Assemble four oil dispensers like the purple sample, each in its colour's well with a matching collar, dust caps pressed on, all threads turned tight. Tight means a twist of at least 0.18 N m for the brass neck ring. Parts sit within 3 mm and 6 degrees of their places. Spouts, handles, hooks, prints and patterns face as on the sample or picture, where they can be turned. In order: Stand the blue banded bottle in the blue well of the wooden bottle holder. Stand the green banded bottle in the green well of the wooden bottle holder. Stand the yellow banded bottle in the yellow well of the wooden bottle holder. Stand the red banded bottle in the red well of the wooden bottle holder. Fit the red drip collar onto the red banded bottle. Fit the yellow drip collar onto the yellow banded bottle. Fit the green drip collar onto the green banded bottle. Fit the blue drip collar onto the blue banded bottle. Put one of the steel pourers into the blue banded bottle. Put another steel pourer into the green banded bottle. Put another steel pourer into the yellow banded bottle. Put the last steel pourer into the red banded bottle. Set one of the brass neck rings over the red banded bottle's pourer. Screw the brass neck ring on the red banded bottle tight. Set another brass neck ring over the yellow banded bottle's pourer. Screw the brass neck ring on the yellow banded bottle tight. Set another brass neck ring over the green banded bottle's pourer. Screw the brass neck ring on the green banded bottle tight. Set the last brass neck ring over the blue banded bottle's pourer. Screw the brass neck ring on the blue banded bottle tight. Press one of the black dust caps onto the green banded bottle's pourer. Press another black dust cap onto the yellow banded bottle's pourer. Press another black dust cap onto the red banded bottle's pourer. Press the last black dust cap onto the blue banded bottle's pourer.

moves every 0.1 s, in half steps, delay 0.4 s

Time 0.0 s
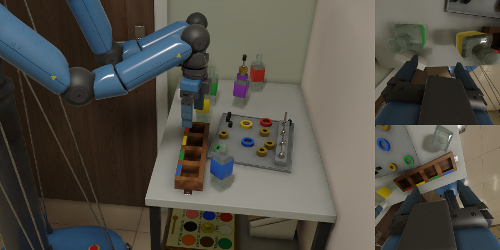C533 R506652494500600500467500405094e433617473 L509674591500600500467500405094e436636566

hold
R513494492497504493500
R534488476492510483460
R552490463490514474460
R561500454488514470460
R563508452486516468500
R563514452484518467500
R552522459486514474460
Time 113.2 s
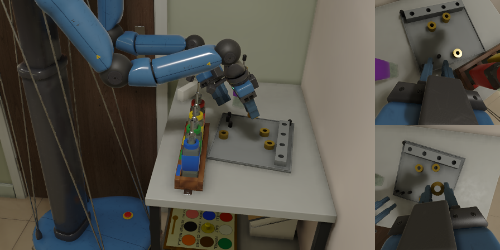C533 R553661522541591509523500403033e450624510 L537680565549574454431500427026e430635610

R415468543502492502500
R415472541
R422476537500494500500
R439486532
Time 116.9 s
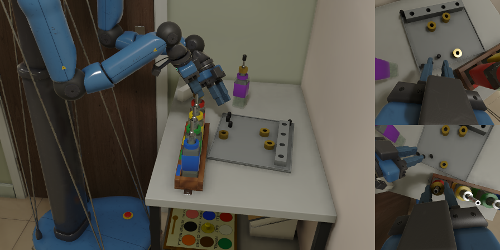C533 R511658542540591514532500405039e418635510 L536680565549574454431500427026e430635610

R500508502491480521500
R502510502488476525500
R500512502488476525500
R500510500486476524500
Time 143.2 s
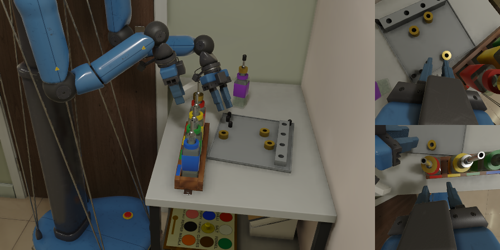C533 R495664539535594500499500400045e407636506 L536680552533581452417500444034e442636607

R456506409 L499520490502508500500
R464502412
R474500430498500500500 L500498502500500500500
R483500451
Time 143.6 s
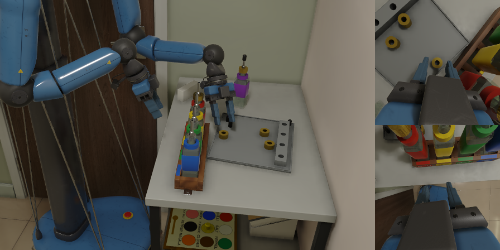C533 R478671529543590500499500400045e382632494 L535687540518587454407500463045e453635602

R491500475
hold
hold
hold
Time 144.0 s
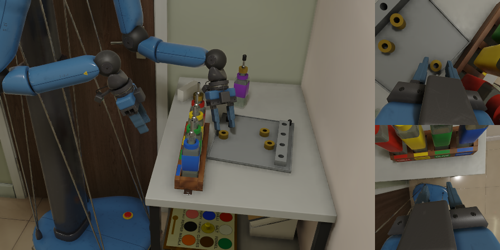C533 R470672510543590500500501400045e365626502 L535690538516587454406500467045e454634601

L498516500
L498532502
L500530502
L502520500
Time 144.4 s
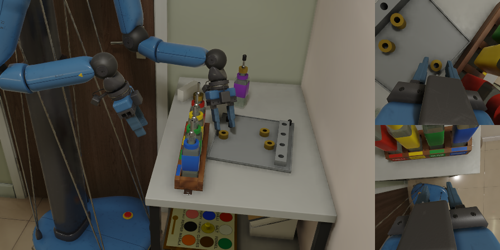C533 R469672507543591500500500400045e364625505 L535690538516587454406500467045e454634601

L500510500
hold
L500500500
L500500500500500500476
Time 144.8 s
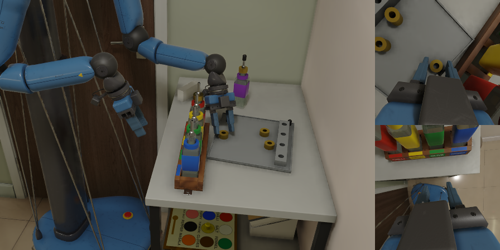C533 R469672507543591500500500400045e364625504 L535695539516587454406500467045e455634601

hold
hold
hold
hold
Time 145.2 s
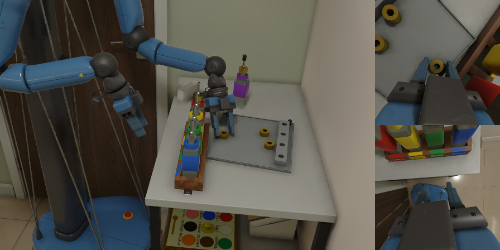C533 R469672507543591500500500400045e364625504 L535696539516587454406500467045e455634601

hold
hold
hold
L500470500
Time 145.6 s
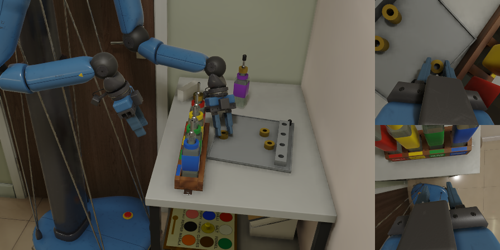C533 R469672507543591500500500400045e364625504 L535696539516587454406500467032e455634601

L500440500
L498418498
L496406497
L493400495
L491400493
L487402490500494502500
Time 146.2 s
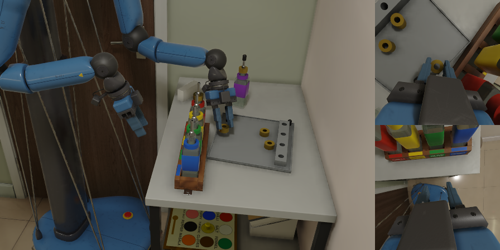C533 R469672507542591500500500400045e364625504 L535687539516587454406500467032e454634601

L484404486500488502500
L475410478500486500500
L465420473500484500500
L456440470500486500500
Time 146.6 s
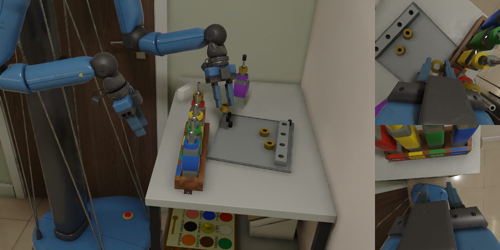C533 R469672507543591500500500400045e364625504 L533665537517587454406500466032e455634600

L449458462500488500500
L440474455500486500500
L434486452500486502500
L447500462500490502500
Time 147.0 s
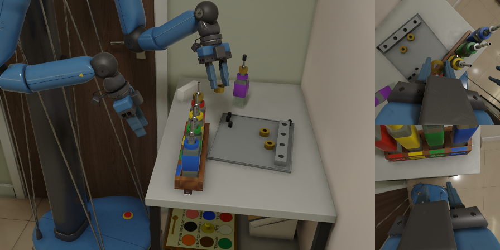C533 R469672507542591500500500400045e364625504 L527646533522587457411500455032e456634598

L465508475498494500500
L484508488
L494502497500500500500
hold
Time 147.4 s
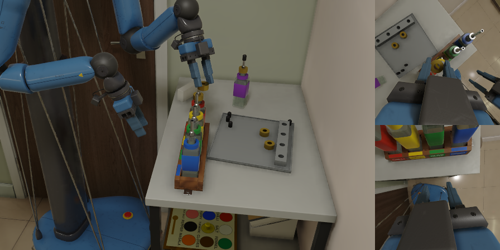C533 R469672507542591500499500400045e364625504 L514641523526588460416500446032e453634595

hold
L502510500
L500522500
L500534500
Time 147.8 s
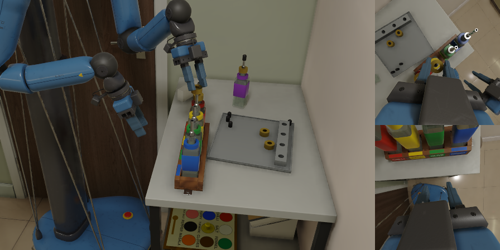C533 R469672507543591500500500400045e364625504 L510642521527587460417500445032e451634596

L500540500
L500536502
L500530502
L500520500
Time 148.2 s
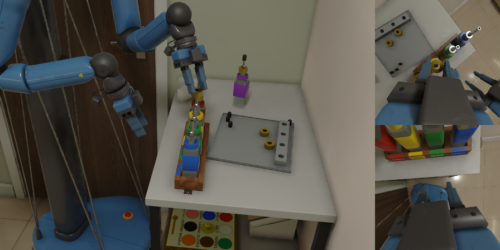C533 R469672507543591500500500400045e364625504 L510646520527587460417500445032e450634597

L500512500
hold
hold
hold
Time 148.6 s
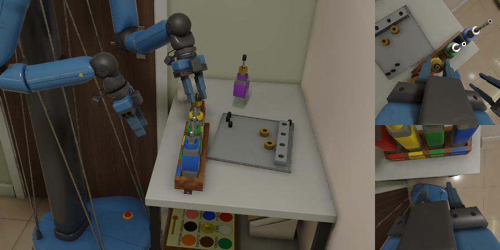C533 R469672507543591500500500400045e364625504 L510654521527587460417500445032e448635600

L500502500
L500506500
L498508500
L498508500
L500508500
